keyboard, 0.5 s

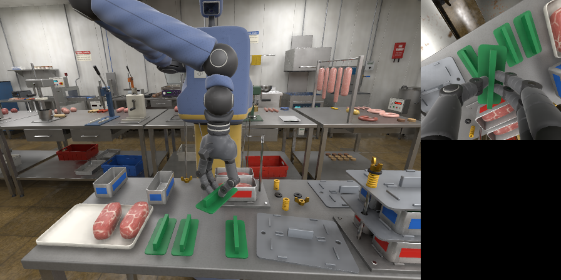R 14 337 551, -2 100 2, -81 -3 58, 7, tips 0 -14 176, 15 15 178, -15 15 178. Base. Camera 485, -1 31 95, 100 2 0

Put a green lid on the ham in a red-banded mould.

> d23 r20 w51 k1 e21 x7
